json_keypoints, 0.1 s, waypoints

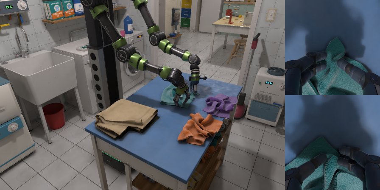R 638 -83 877, -1 -1 -100, -49 -87 2, 22, tips 0 -20 143, 12 22 145, -12 16 142. L 645 105 876, -1 2 -100, 58 -82 -2, 19, tips 0 17 142, 12 -19 144, -12 -19 144. Base. Camera 1110 -1167 1638, -51 70 -51, 82 57 -3
{"right": {"points": [639.1, -81.8, 996.6, 648.4, -65.4, 876.3, 627.9, -101.5, 877.0], "thumb": [0.0, -19.7, 142.8], "index": [11.5, 21.7, 144.9], "middle": [-11.5, 16.1, 141.9]}, "left": {"points": [645.8, 103.2, 996.0, 655.8, 89.4, 875.6, 633.3, 121.4, 876.5], "thumb": [0.0, 17.1, 141.9], "index": [11.5, -19.2, 144.2], "middle": [-11.5, -18.8, 144.1]}, "base": [0.0, 0.0, 0.000]}

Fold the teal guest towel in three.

{"right": {"points": [639.2, -78.3, 992.1, 652.7, -54.5, 871.7, 623.9, -104.9, 872.5], "thumb": [0.0, -27.1, 145.9], "index": [11.5, 26.1, 146.3], "middle": [-11.5, 26.6, 147.3]}, "left": {"points": [647.4, 100.1, 991.8, 663.2, 78.2, 871.1, 628.5, 127.2, 872.6], "thumb": [0.0, 27.7, 146.1], "index": [11.5, -26.9, 147.1], "middle": [-11.5, -26.9, 147.0]}, "base": [0.0, -0.3, 0.000]}
